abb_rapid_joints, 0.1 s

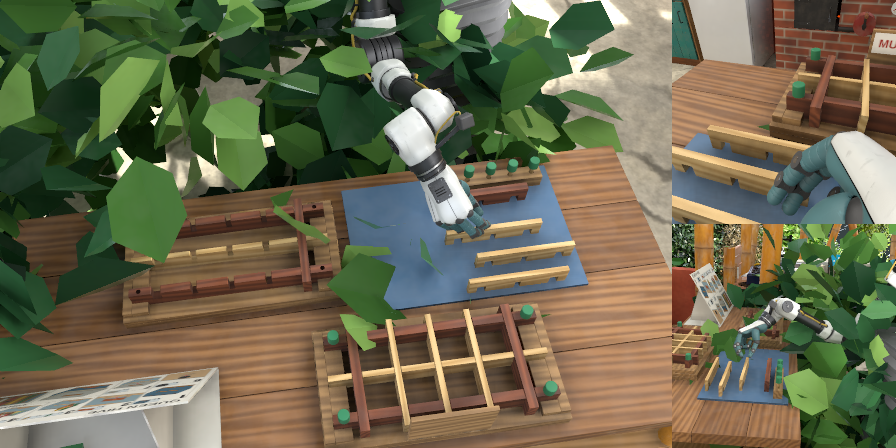R joints 29 6 92 26 -72 27, 615 -173 85, 12 58 -80, 98 -21 0, 14, tips 15 34 124, 23 63 125, 6 63 125, -10 40 65, -21 39 59. Torso joints 349. Base. Camera 1208 -634 1172, -52 15 -84, 33 94 -4
MoveAbsJ [28.5,5.7,91.6,26.4,-72.3,27.0], vmax, fine, tool0;
g_MoveTo 14.2;
Set_thumb [15.3,33.9,123.6];
Set_index [23.4,63.0,125.2];
Set_middle [6.3,63.2,124.9];
Set_ring [-10.1,40.0,65.4];
Set_little [-21.4,38.9,59.4];
Set_torso [348.6];
Set_base [0.0,0.0,0.0];

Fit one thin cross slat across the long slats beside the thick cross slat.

MoveAbsJ [28.5,3.3,88.6,22.0,-70.4,24.3], vmax, fine, tool0;
g_MoveTo 19.0;
Set_thumb [15.0,30.2,124.8];
Set_index [23.3,63.6,125.3];
Set_middle [6.4,64.2,125.4];
Set_ring [-9.7,40.4,65.7];
Set_little [-21.2,39.5,59.1];
Set_base [0.0,-0.1,0.0];
